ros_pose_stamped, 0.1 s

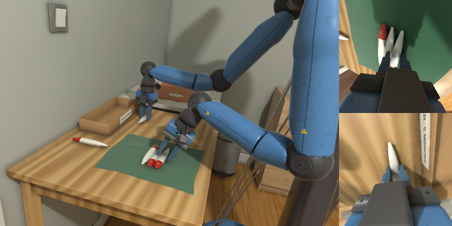R 589 -174 788, 0 0 -100, 100 0 0, 23. L 381 117 794, 41 3 -91, -91 -6 -41, 30. Base. Camera 170 798 1220, 28 -89 -36, -94 -33 11
right_pose: {position: {x: 0.5892, y: -0.1740, z: 0.7878}, orientation: {x: -0.707, y: -0.707, z: 0.001, w: 0.001}}
right_gripper: {position: 0.0233}
left_pose: {position: {x: 0.3806, y: 0.1172, z: 0.7939}, orientation: {x: -0.713, y: 0.670, z: -0.141, w: 0.154}}
left_gripper: {position: 0.0303}
base: {forward: 0.0000, left: 0.0000, turn_left: 0.000}

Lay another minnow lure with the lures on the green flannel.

right_pose: {position: {x: 0.5891, y: -0.1740, z: 0.7876}, orientation: {x: -0.707, y: -0.707, z: 0.001, w: 0.001}}
right_gripper: {position: 0.0153}
left_pose: {position: {x: 0.3808, y: 0.1172, z: 0.8032}, orientation: {x: -0.713, y: 0.670, z: -0.140, w: 0.154}}
base: {forward: -0.0001, left: -0.0001, turn_left: 0.000}
